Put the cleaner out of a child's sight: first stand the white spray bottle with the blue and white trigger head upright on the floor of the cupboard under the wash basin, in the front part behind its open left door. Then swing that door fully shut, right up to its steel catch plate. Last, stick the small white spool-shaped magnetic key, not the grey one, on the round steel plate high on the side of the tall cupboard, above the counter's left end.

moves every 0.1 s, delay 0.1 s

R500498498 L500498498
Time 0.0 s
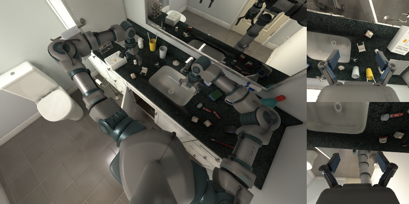C567 R556650333499600500583501444096e609605272 L467649389500600499417500556096e411584332 E535566

R502496499501500500500 L501499497502501499500
R504491499502500499500 L503500497504502499500
R507484499503499498500 L505501495507504498500
R511476500504499497500 L508502493511506496500
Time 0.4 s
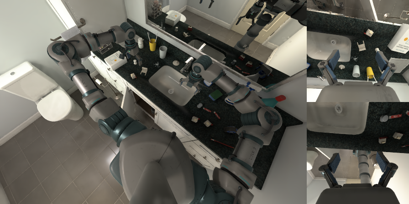C567 R558647333501600502583501444096e609603271 L468649388502600505419498559096e408585331 E535566

R515468501506499496500 L510504491516509494500
R518460503508499495500 L513506490520512492500
R521454503509499494500 L516507489522513491500
R523451504509498493500 L517507488523514491500
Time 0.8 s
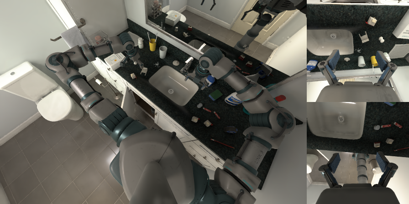C567 R566631335507599513584501445096e612595267 L474652385515594531429488569096e397601325 E535566

R524450504510498493500e501472489 L518507488524514491500e484586484
R524449504510498493500e501472488 L518507489524514490500e492587478
R524449504510498493500e499475490 L517507489524514491500
R524449504510499494500e498477490 L518507488525513491500
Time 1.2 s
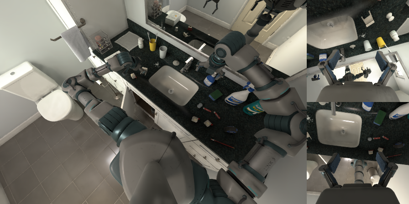C567 R576610338516595528586500448096e613583261 L482656381536574556442471576096e393636316 E535566

R524449503510499494500 L520506487524514492500
R524449504510498493500 L524505487523515495500
R524450504510498493500 L531504487522516499500
R524451504510499493500 L538504487521517503500
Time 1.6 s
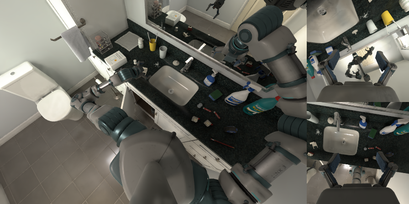C567 R586588341524588542587500450096e613574257 L492659376555550567456448574096e394652306 E535566

R523452504510499493500 L545503487519518507500
R522453504510498493500e494482492 L551503487518518510500e521502529
R521454504510498493500e493482492 L554503488518518512500e530509532
R521454504510498493500 L555502488518518514500e538514532
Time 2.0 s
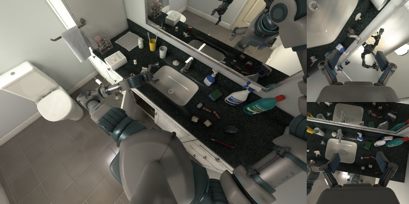C567 R595568343530578554588499452096e611567253 L514660371566539564483425564096e402655316 E535566

R521454504510498493500 L555502487518518515500
R520455503510498493500 L555502487518519515500
R520455503510499493500 L556503487518519515500
R520454503510499493500 L556503487518518514500
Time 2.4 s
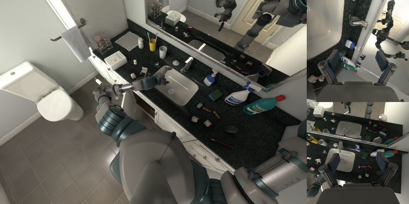C567 R604549346536567565589497455096e607561250 L538662366574538555516410540096e421662328 E535566

R520454503510498494500 L555503487518518514500
R520454503510498494500 L554503487518518515500
R520456502510499493500 L554503487517518515500
R518457502510499493500 L555503488517518515497
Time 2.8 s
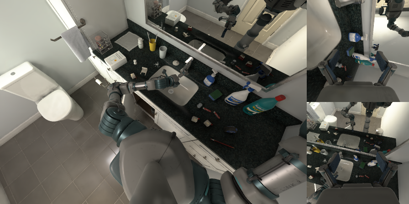C567 R612530348539554574590495456096e601556250 L562663361579541545542410508096e442662337 E535566

R516462502509498494500 L553503489518516515500
R513468502507499495500 L550503490519514516490
R510476500505500496500 L545503492520510516500
R505484499504499497500 L541502494521506515487
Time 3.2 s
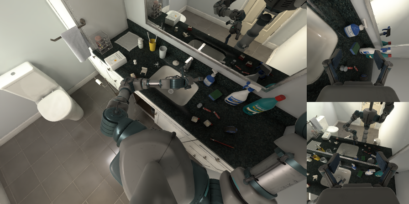C567 R618517350541544580590493457096e593552252 L584665357579547541559424473085e463657343 E535566

R503491499 L536502496522501515500
L532502498524497515483
L529503499525494515500
L528502500525493514484
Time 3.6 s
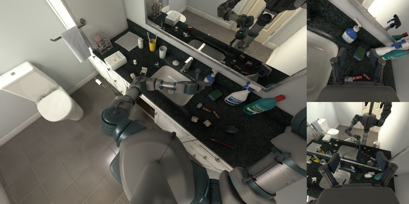C567 R619515350541542581590493458096e591552253 L599666356568545558573452452061e485653341 E535566

L527502500524493514500
L526501501524493514489
L522501501522493512500
L517500501518494510497
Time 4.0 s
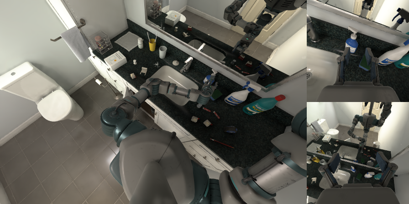C567 R618515350541542581590493458096e591552253 L611667355554534577584485447042e504649334 E535566

L511500502513496507500
L506499502509497505500
L502499502505498503500
hold
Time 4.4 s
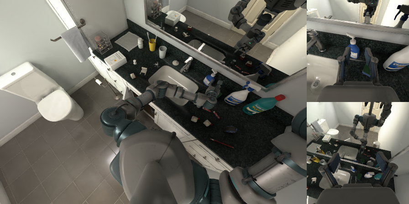C567 R618515350541542581590493458096e591552253 L615667356548526584587500450040e511647330 E535566

hold
hold
hold
hold
R497499498 L498498500
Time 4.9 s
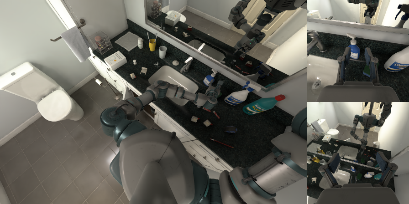C567 R618515350541542581590493458096e591552253 L615667356548526584587500450040e511647330 E535566

R495498498 L497497500
hold
L497497499
hold
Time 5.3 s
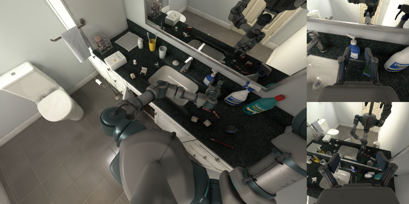C567 R618515350541542581590493458096e591552253 L615667356548526584587500450040e511647330 E535566

hold
hold
B500495498
B500483492
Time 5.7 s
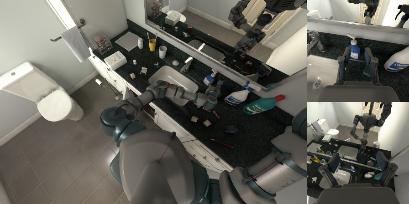C567 R618515350541542581590493458096e592552252 L615667356548526584587500450040e511646330 E535566

B500467485
B499454479
B499446475
B499445475
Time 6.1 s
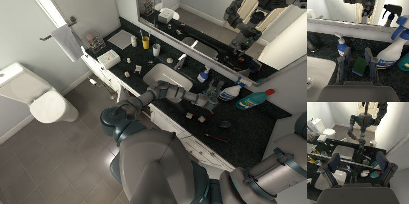C568 R621514348542542581590492457096e599552247 L619666353548526584587500450040e518646325 E535566

R507500490501500501500 B500453478
B500467484
B500484491
L483497511499500498500
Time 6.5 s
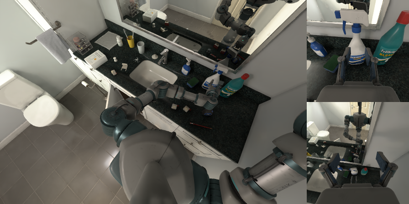C566 R617515350540541582590495458096e583552258 L611667358547526584587502450040e503647335 E535566

hold
L486498509
hold
L506499494
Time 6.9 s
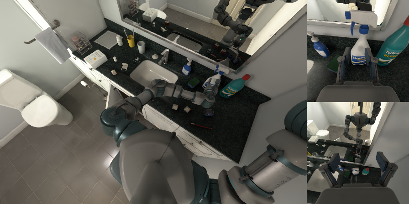C567 R614514352542542581590492458096e590551253 L613667357548526584587499450040e510647331 E535566

hold
hold
hold
hold
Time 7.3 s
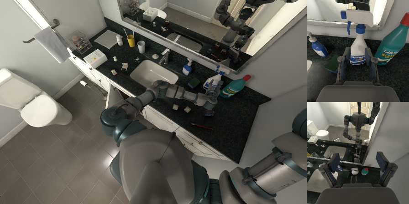C567 R618515349541541581590494457096e591552253 L615667356548526584587500450040e511647330 E535566

R495499500 L497498501 B500500500
L498498504
L501498508
L507499512
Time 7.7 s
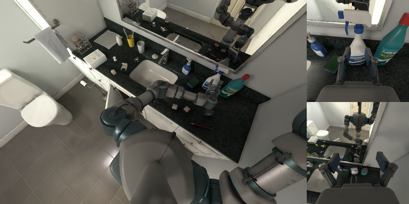C567 R618515350541541581590493457096e591552253 L616667357548526584587500450040e511646330 E535566

L512499516
L514499518
L513499519
L512498519
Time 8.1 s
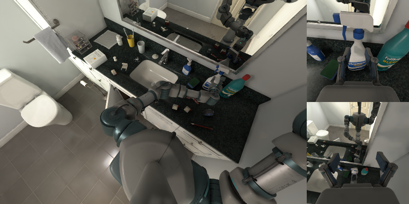C567 R618515349541542581590493457096e591552252 L622667365548526584587500450040e516644327 E535566

L510498518
L509498516
L507497515
L505497511
